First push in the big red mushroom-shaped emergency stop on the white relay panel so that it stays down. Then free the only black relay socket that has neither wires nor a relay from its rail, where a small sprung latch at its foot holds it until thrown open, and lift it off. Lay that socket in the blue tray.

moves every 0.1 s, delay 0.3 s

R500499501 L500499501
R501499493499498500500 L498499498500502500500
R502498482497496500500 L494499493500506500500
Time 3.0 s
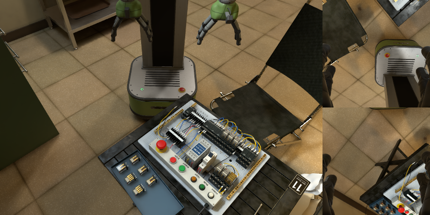C550 R469628453500600500600500498126t518426647i518574647m482574647r482426647e449582525 L553626444500600500400500502126t518574647i518426647m482426647r482574647e548583518

R503497469495493501500 L490499486500512500500
R505496458494491501500 L486499482500516500500
R506495452493490501500 L485498479500517500500
R506494450492489500500 L484498479499518500500
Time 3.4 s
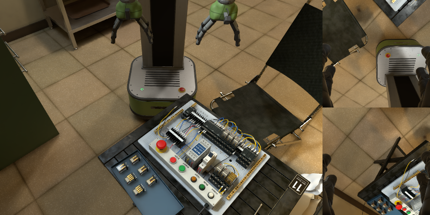C550 R469628447500600498600500502126t518426647i518574647m482574647r482426647e450583522 L551625442500600500400500508126t518574647i518426647m482426647r482574647e548582517

R506494450491489500500 L484497480499518500500
R506494451491489501500 L484497480500518500500
R506494451491489501500 L485497479500518500500
R506494450491489500500 L485498479499517501500
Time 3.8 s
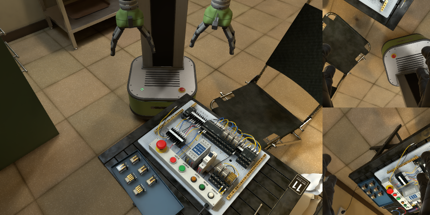C550 R472626426500599488598502517126t518426647i518574647m482574647r482426647e453583508 L545625432500600500406500534126t518574647i518426647m482426647r482574647e547582508

R506495450492489500500 L484498479499517501500
R506495451492489501500e505489469 L484498480500518500500e494501477
R506494451491489501500 L484497480500518500500
R506494450491489500500 L484497479499518501500
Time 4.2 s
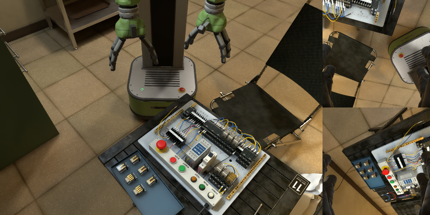C550 R475624404502597477594506533126t518426647i518574647m482574647r482426647e456582493 L538624423500600500418500557126t518574647i518426647m482426647r482574647e545582498

R505494450491489500500 L485497479499518501500
R505495451491489500500 L484498480499518500500
R506495451491489500500 L486498482499516500500
R506494451491489501500 L489498485499512500500
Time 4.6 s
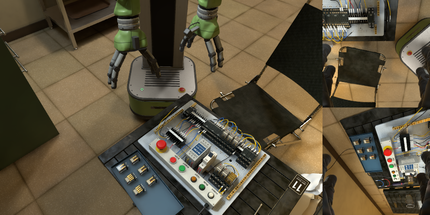C550 R478622382505595468588511547126t518426647i518574647m482574647r482426647e459577479 L532624414500600500436500577126t518574647i518426647m482426647r482574647e542581488

R505494456492490501500 L491498490500509500500
R504495464493492500500 L494498493500507500500
R503497474495494500500 L497498496499504500500
R502497481496495500500
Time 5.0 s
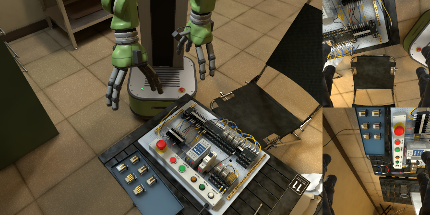C550 R481620361510591459579518559126t518426647i518574647m482574647r482426647e460570465 L526623406500600500454500589126t518574647i518426647m482426647r482574647e539580480

R501498489497497500500
L500499501500500500500
hold
hold
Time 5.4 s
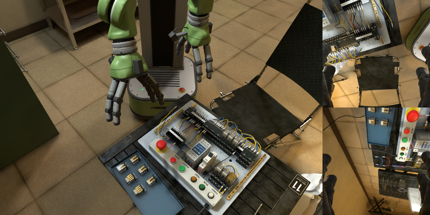C550 R482619350514588455573522564126t518426647i518574647m482574647r482426647e461562455 L525623404500600500459500591126t518574647i518426647m482426647r482574647e538579478

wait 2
L500499502
R500498502
L500499502
hold
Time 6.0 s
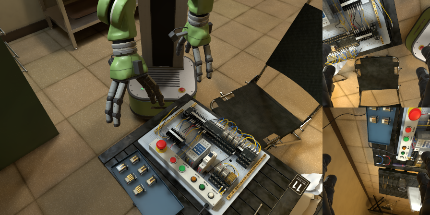C550 R482619349514588454573522564126t518426647i518574647m482574647r482426647e461562455 L525623404500600500459500591126t518574647i518426647m482426647r482574647e538579478

hold
hold
R500501502e500497498 L500501501e500504497
R500505502e500504499 L500505501e500509497
R500512502e500512499 L500511501e500514498
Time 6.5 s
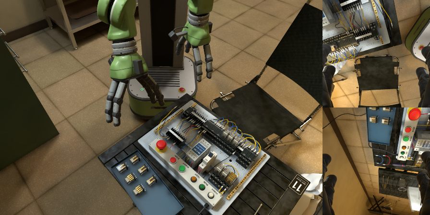C550 R482619349514588454573522564126t518426647i518574647m482574647r482426647e461562455 L525623404500600500459500591126t518574647i518426647m482426647r482574647e539579478

R500518501e500518498 L500518501e500518498
R500522501e500522498 L500523501e500523498
R499526501e500524499 L500527501e500526499
R499529502e500524499 L499528501e500527499
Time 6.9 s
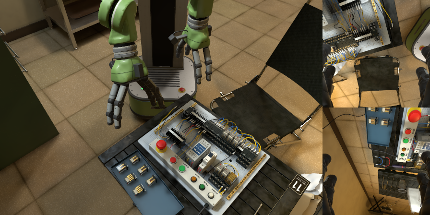C550 R482623349514588454573522564126t518426647i518574647m482574647r482426647e461565455 L525627405500600500459500591126t518574647i518426647m482426647r482574647e538583478

R500526501e500523499 L499527501e500525499
R500522501e500522499 L500523501e500523498
R500520501e500521499 L501520501e500522498
R500522502e500522499 L500521501e500523498
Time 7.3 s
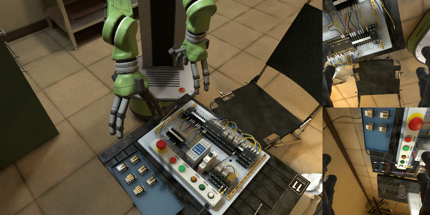C550 R482635349514588454573522564126t518426647i518574647m482574647r482426647e461575455 L525639404500600500459500591126t518574647i518426647m482426647r482574647e539594478

R500521501e500522499 L500521501e500522498
R500521501e500521499 L500522501e500522498
R500521501e500520499 L500522501e500522498
R500521502e500520499 L500520501e500521498
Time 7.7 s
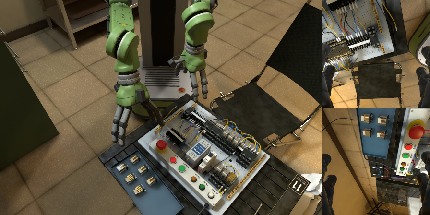C550 R482645349514588454573522564126t518426647i518574647m482574647r482426647e461585455 L525649405500600500459500591126t518574647i518426647m482426647r482574647e539604478

R500519501e500519499 L500519501e500520498
R500519501e500520499 L500519501e500520498
R500517501e500519499 L500518501e500520498
R500512502e500516499 L500512501e500516498
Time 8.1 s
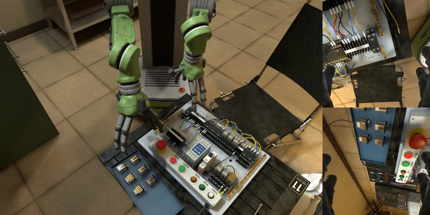C550 R482654349514588454573522564126t518426647i518574647m482574647r482426647e461594455 L525658404500600500459500591126t518574647i518426647m482426647r482574647e539613478

R499505501 L500505501
hold
hold
R500500502
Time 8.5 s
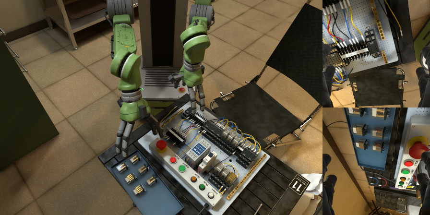C550 R482661349514588454573522564126t518426647i518574647m482574647r482426647e461603455 L525665404500600500459500591126t518574647i518426647m482426647r482574647e538621478

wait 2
Lt500492504i500505502m500505502r500495502
Lt500460510i500518507m500518507r500482507
Lt500428506i500541510m500541510r500459510
Lt500408487i500551508m500551508r500449508
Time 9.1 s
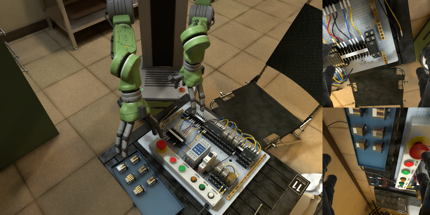C550 R482660349514588454573522564126t518426647i518574647m482574647r482426647e461603455 L525665405500600500459500591126t518574647i518426647m482426647r482574647e538622478

Lt500424474i500547502m500547502r500453502
Li500529499m500529499r500471499
Lt500482488
Lt498492494i500516499m500507498r500493498
